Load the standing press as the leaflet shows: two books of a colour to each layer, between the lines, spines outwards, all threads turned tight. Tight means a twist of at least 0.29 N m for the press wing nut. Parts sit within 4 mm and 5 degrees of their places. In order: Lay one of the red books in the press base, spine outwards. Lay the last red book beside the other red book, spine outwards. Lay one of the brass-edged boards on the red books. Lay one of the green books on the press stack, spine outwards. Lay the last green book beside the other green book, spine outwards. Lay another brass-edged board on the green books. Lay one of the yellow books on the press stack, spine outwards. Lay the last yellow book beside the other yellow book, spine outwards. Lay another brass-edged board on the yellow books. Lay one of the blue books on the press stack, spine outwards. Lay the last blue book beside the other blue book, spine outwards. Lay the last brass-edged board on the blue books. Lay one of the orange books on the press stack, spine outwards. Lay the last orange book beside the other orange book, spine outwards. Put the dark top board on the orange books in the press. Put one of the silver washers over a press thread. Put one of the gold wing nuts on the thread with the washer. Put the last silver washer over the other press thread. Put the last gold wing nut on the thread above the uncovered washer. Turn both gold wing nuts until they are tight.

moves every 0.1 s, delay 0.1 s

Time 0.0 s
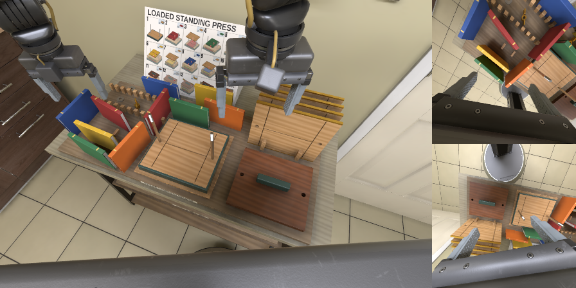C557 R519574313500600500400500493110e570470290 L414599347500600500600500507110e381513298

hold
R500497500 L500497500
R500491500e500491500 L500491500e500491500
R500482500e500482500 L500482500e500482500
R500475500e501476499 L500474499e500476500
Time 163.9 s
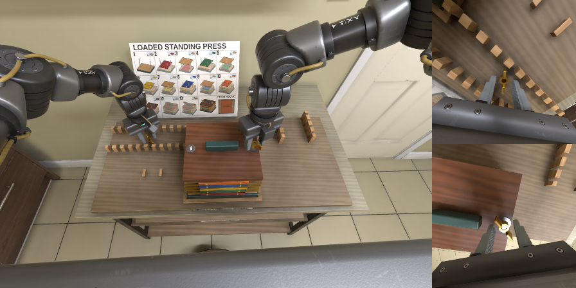C557 R530636336500600500591500542053e582535332 L435675365500600500416500445034e412567321

L501508500
L501504500
hold
L499499500
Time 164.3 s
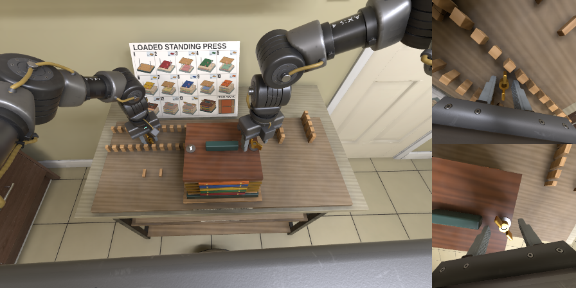C557 R530636336500600500591500542060e582535332 L435677365500600500416500445034e414569321

hold
hold
hold
hold
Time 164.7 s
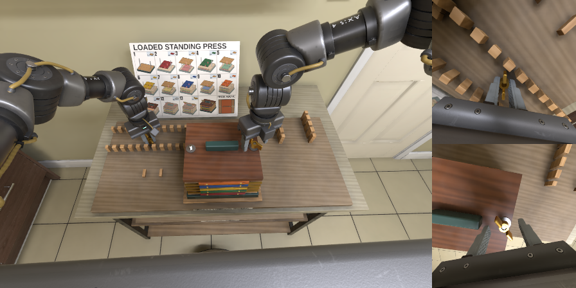C557 R530636336500600500591500542060e582535332 L435677365500600500416500445019e413569321

L500496500
L501490499500499500500
L504481497501497500500
L509472494501494500500
L516463489500490499500
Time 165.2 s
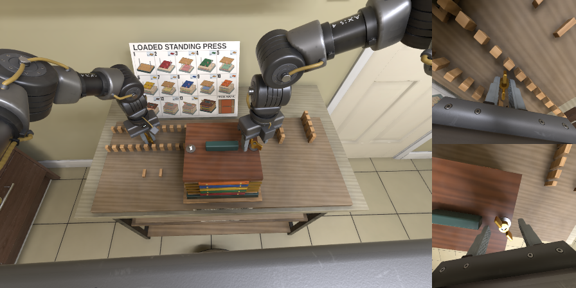C557 R530636336500600500591500542060e582535332 L435673364500600501417500444019e411566321

L524457484500485498500
L532454479500479498500
L538453476499475497500e496474500
L542454474498474497500
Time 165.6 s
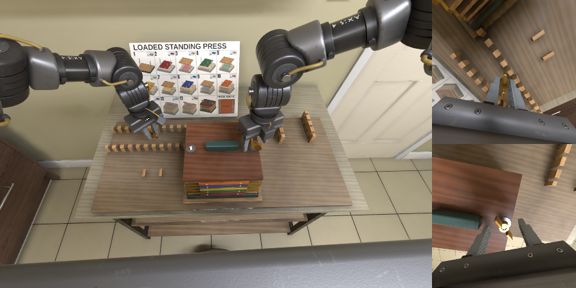C557 R530636336500600500591500542060e582535332 L444657359502600502430503428019e406556320

L544455474498473497500
L546459473497473498500
L547461473497472499500e525473506
L547467472497473500500e536465506
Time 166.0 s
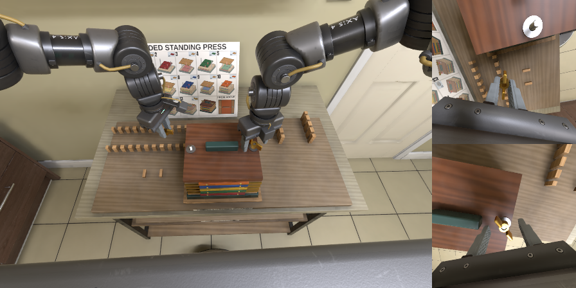C557 R530637336500600500591500542060e582536332 L462639349505600502462504408019e408548321

L546472471498474502500e541468505
L539481474498478503500e540479504
L530489480499483503500e535483502
L518496488499490502500e525487500
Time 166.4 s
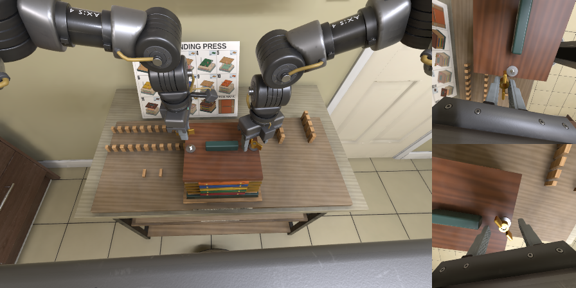C557 R530637336500600500591500542060e582536332 L481627337502600501500501400019e426534324

L508500493499495501500
L502501497
hold
hold
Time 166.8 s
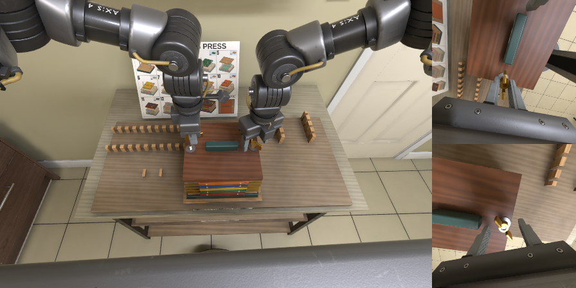C557 R530637336500600500591500542060e582535332 L485627334500600500507500400019e430532324

L501499500
hold
hold
L496502500
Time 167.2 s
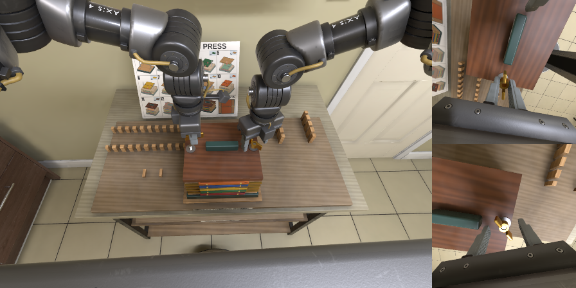C557 R530637336500600500591500542060e582535332 L485627334500600500507500400019e430532324

L492504500
L490506499
L491506499
L495509499
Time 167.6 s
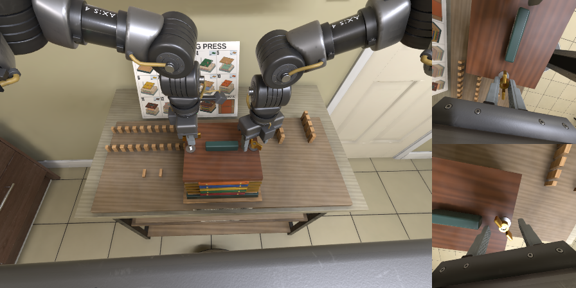C557 R530637336500600500591500542060e582535332 L483628334500600500507500400019e428533324

L498511500
L500512500
L500512500501500501500
L500512499
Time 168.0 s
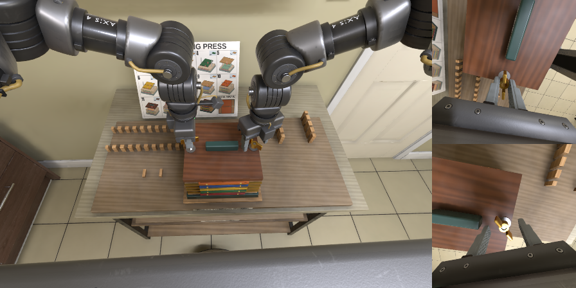C557 R530637336500600500591500542060e582535332 L481633334500600500507500400019e427537324

L500511499
L500508500
L500505500500500500540
L500502500500500500540
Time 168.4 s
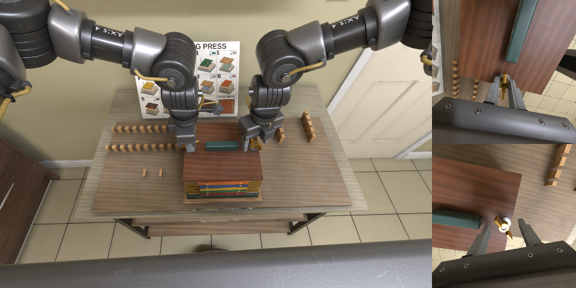C557 R530637336500600500591500542060e582535332 L481637334499600500507500400019e428540325

L500500500500500500540
L500499500500500500536
hold
hold
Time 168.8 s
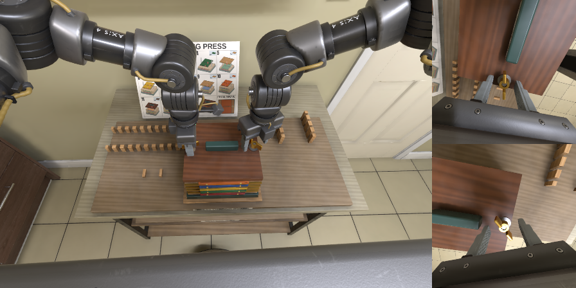C557 R530637336500600500591500542060e582535332 L481637334499600500507500400053e428540325

hold
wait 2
R503495505 L494493505
R505491512499500499500 L487488510499499499500
R507492523499498499500 L479490518499498499500
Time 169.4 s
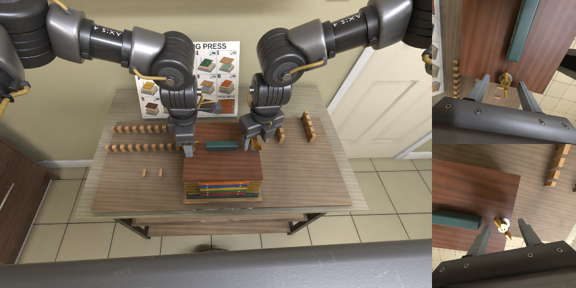C557 R531635338500600500591500542060e583534332 L479635336500600500507500400060e425539324

R509497530500495500500 L478497524500497500500
R519500523500494500500e511497497 L491500529500496500500
R530501509500494500500e522495494 L510501530500495500500
R532501489501495500500e527495492 L529500520500495500500
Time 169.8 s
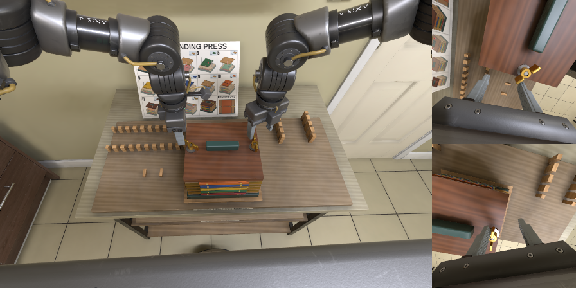C557 R539634346501600499588500548060e588533331 L476634346501600499513499401061e426539325

R525501473501494500500 L538500504501495501500
R507500466500494500500 L534499485501496501500e526499501
R488500469499494500500 L518499472501496500500
R470500485500494500500 L494499468501495499500
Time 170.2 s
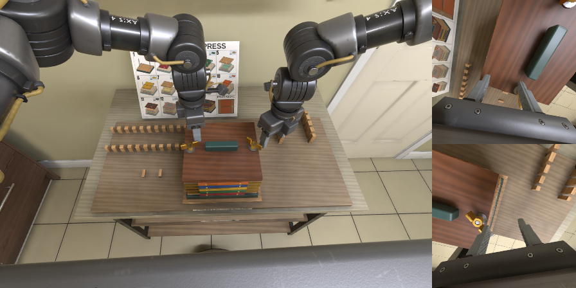C557 R541634336500600500584500555059e591532329 L486634343499600500519500402059e433539325

R463500503500494499500 L474500472500495499500
R467500523500494499500 L462501487499495499500
R481500534499494500500 L461501504499496500500
R502500535500494501500 L474501521499496501500
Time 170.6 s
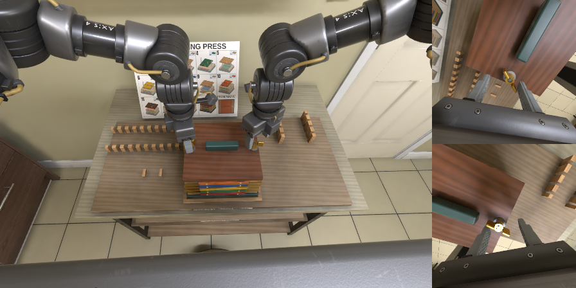C557 R531635340501600500579499561060e583532332 L477634337500600500525500403060e425539325

R521500526500494501500 L492500531499496501500
R533500507501495501500e524495494 L514500530500495501500e521500503
R535500488501495500500 L530500521501495500500e533501504
R523500473501494500500 L537500503501495500500e533502503
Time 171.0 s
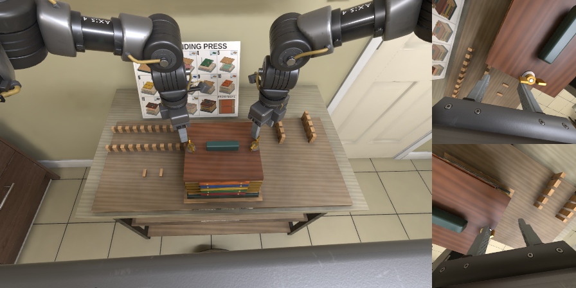C557 R540635346500600500573500568060e589532330 L477635348500600499531499405060e428540325

R507500466500494500500 L532500486501495500500
R485501472500494500500 L514500472500496500500
R469499486500494500500 L494499467500496499500
R461500505499494500500 L473500472500495499500
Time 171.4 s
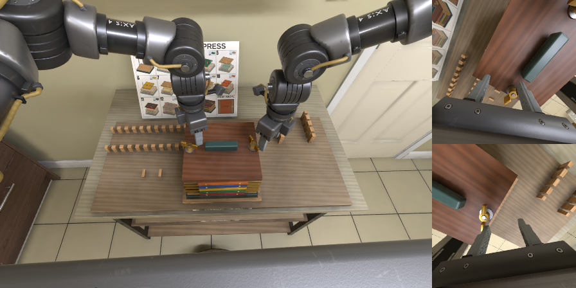C557 R537635336500600501567500574059e586531330 L483634340499600500537500407059e429541325

R465500522499494499500 L462501485500495499500
R482500533500494500500 L463501504499495500500
R501500534500494501500 L474501521499496500500
R523501523500495501500e514496497 L495500531499496501500e505497501
